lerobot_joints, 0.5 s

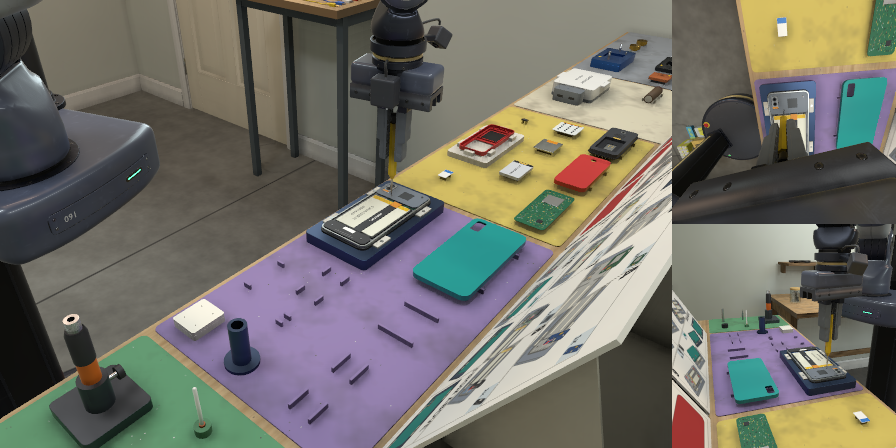R joints -27 48 78 0 54 123, 508 231 99, 0 0 -100, 99 -11 0, 11. Torso joints 545. Base. Camera 713 -456 449, -33 77 -55, 92 38 -1
{"j1.pos": -27.2, "j2.pos": 47.8, "j3.pos": 78.4, "j4.pos": 0.0, "j5.pos": 53.8, "j6.pos": 123.4, "grip.pos": 10, "t1.pos": 545.2, "forward.pos": 0.0, "left.pos": 0.0, "turn_left.pos": 0.0}

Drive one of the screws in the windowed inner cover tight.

{"j1.pos": -27.5, "j2.pos": 47.7, "j3.pos": 78.6, "j4.pos": -0.2, "j5.pos": 53.5, "j6.pos": 165.9, "grip.pos": 0, "t1.pos": 545.1, "forward.pos": 0.0, "left.pos": -0.2, "turn_left.pos": 0.0}
